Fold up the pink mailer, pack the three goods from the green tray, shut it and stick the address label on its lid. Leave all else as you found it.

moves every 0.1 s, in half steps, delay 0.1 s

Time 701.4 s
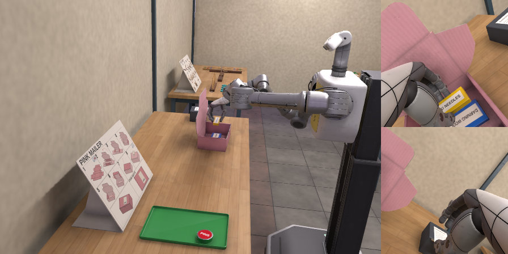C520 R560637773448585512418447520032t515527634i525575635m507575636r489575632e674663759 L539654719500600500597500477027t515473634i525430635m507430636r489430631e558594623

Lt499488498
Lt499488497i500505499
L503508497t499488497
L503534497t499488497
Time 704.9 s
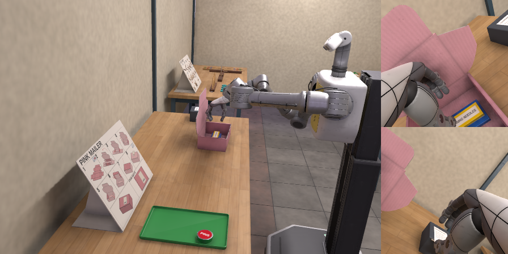C520 R560637773448585512418447520032t515527634i525575635m507575636r489575632e674664759 L539650718500600500597500477045t514480634i524418636m507419636r489418631e557592622

L491466418t498510500i500490500m500490500r500490500
L488486397t499508500i500492500m500492500r500492500e470492409
L487498389e472494401
L488502388
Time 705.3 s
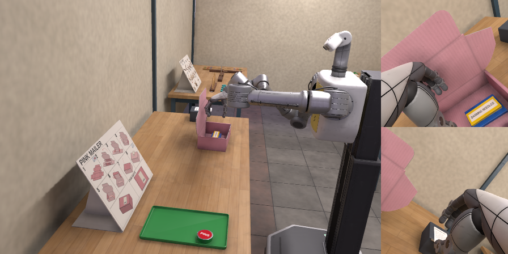C520 R560636772448585512418447520032t515527634i525575635m507575636r489575632e675663759 L536641700500600500597501477068t512491634i525407636m507407636r489406631e550586601

L487506389
L484502389
L484504389e497496395
L481502390e507492395
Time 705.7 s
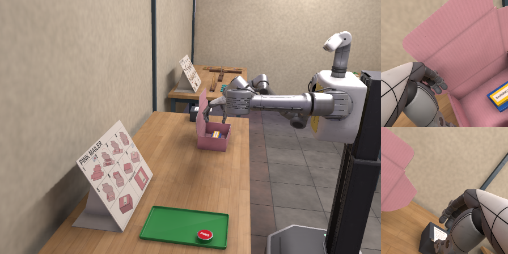C520 R560637773448585512418447520032t515527634i525575635m507575636r489575632e674664760 L533642677500600500597501477069t512492634i525406636m507406636r489405631e548587578

L478502390e509496394
L477502392e516496394
L476500393e523492395
L473500393e531492401
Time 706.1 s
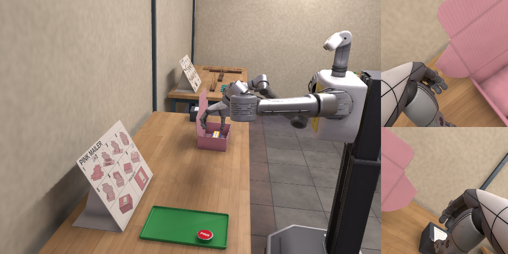C520 R560637772448585512418447520032t515527634i525575635m507575636r489575632e675663759 L529642657500600500597500477069t512492634i525406636m507406636r489405631e550586561

L473498393e536494401
L474498392e542490403
L477500392e548486405
L479502393e552484411
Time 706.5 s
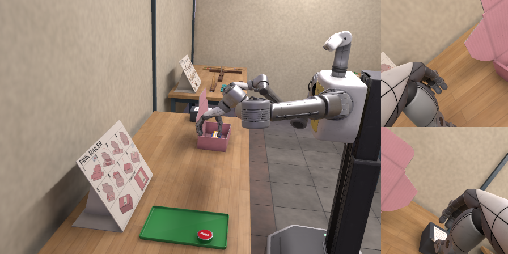C520 R560637772448585512418447520032t515527634i525575635m507575636r489575632e675664759 L523643631500600500597500477069t512492634i525406636m507406636r489405631e561583534

L481502392
L484502392
L487504392500500500500
L487502392
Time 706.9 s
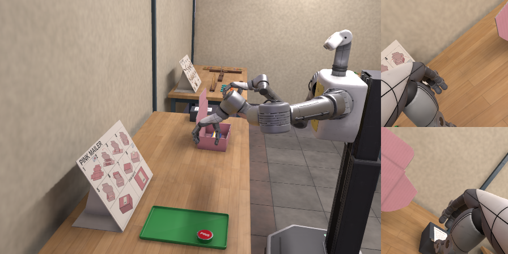C520 R560637772448585512418447520032t515527634i525575635m507575636r489575632e675663759 L519643611500600500597500477069t512492634i525406636m507406636r489405631e571581520

L488504390
L490504392
L493504391e566468456
L494504393
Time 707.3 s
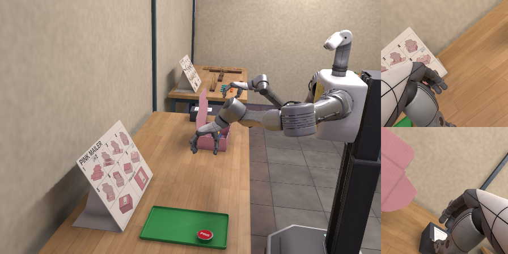C520 R560637772448585512418447520032t515527634i525575635m507575636r489575632e675663759 L516644588500600500597500477069t512492634i525406636m507406636r489405631e586577506

L494504393
L495504391
L497506392
L497506392
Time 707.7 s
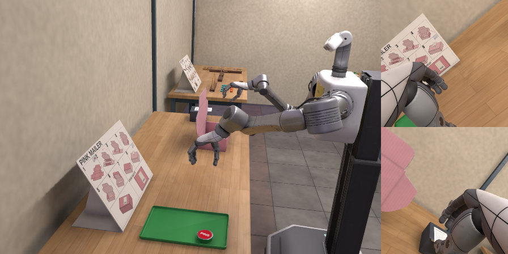C520 R560636772448585512418447520032t515527634i525575635m507575636r489575632e674663759 L515646565500600500597500477069t512492634i525406636m507406636r489405631e600570498

L497506392
L500506392
L500506392
L499508393
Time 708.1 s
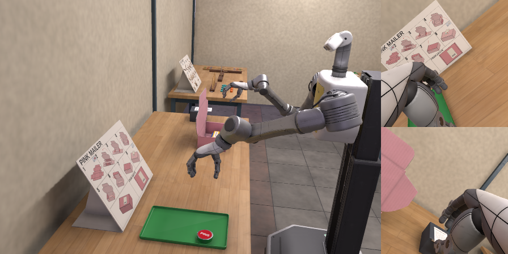C520 R560637772448585512418447520032t515527634i525575635m507575636r489575632e674664759 L514648539500600500597500477069t512492634i525406636m507406636r489405631e613565494

L499508393
L499510393
L499512393
L497514395
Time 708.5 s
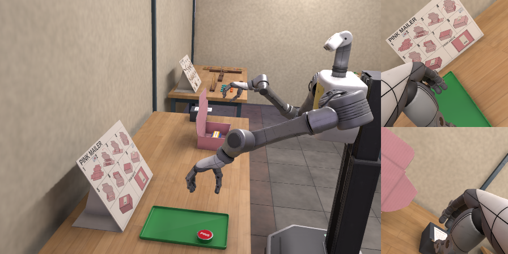C520 R560636772448585512418447520032t515527634i525575635m507575636r489575632e674664759 L513650519500600501597500477069t512492634i525406636m507406636r489405631e616564493

L498520401
L500530418
L502540450
L502540478
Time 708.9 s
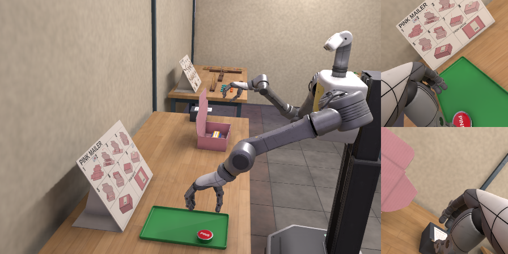C520 R560636772448585512418447520032t515527634i525575635m507575636r489575632e674664759 L512656497500600501597500477069t512492634i525406636m507406636r489405631e614566493

L502524494
hold
hold
hold
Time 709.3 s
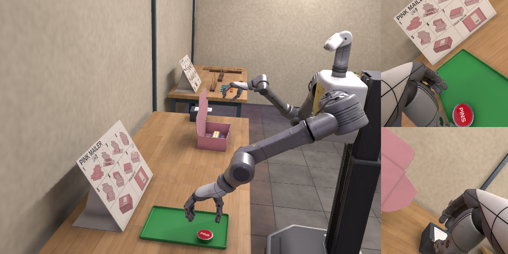C520 R560636772448585512418447520032t515527634i525575635m507575636r489575632e674663759 L512661495500600500597500477069t512492634i525406636m507406636r489405631e613567493

hold
hold
L503498505
hold
hold
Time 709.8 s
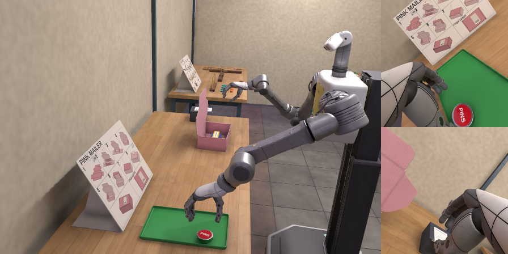C520 R560636772448585512418447520032t515527634i525575635m507575636r489575632e674663759 L512661496500600500597500477069t512492634i525406636m507406636r489405631e613567493

hold
L503520503e485506503
L503542503e475512506
L500556503e472522506
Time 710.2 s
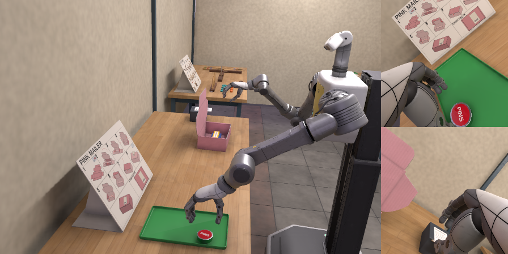C520 R560636772448585512418447520032t515527634i525575635m507575636r489575632e675663759 L513665496500600500597500477069t512492634i525406636m507406636r489405631e611568494

L500558500
L503552500
L503540500i500501500m500502500r500502500
L503528500t501497500i500504500m500505500r500505500
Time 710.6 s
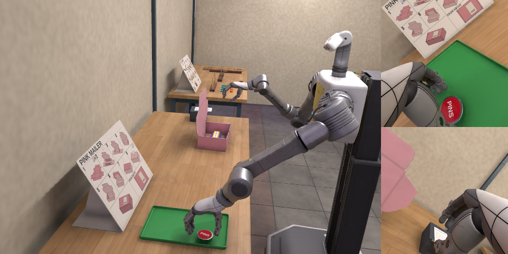C520 R560636772448585512418447520032t515527634i525575635m507575636r489575632e674663759 L512676496500600500597500477069t512492634i525406636m507406636r489405631e607572494

L503518503r500505500
Li500504500m500505500r500505500
Lt501497500i500504500m500505500r500505500
Lt501497500i500505500m500506500r500505500
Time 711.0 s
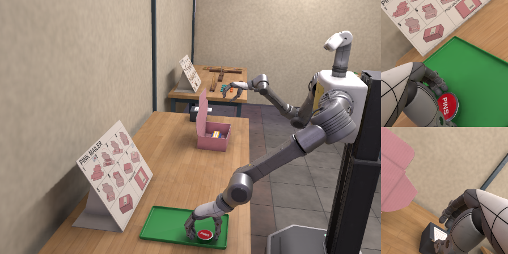C520 R560636772448585512418447520032t515527634i525575635m507575636r489575632e674663759 L513679496500600500597500477060t512489634i524411636m507413636r489412631e606575495

Lt501496500i500505500m500506500r500505500
Lt501496500i500505500m500506500r500505500
Lt501496500i500505500m500506500r500505500
Lt500501500i500505500m500500499r500505500
